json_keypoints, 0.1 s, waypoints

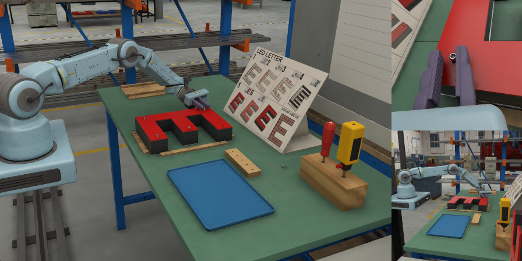R 696 151 67, 27 -94 -20, -96 -26 -5, 16. Base. Camera 124 -1131 622, 35 83 -42, 92 -39 1
{"arm": {"points": [664.3, 263.9, 91.0, 713.5, 155.4, 68.3, 679.0, 146.0, 66.6]}, "base": [0.0, 0.0, 0.000]}

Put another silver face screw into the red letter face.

{"arm": {"points": [661.5, 262.8, 91.0, 710.9, 154.4, 68.3, 676.4, 144.9, 66.6]}, "base": [0.0, 0.6, 0.000]}
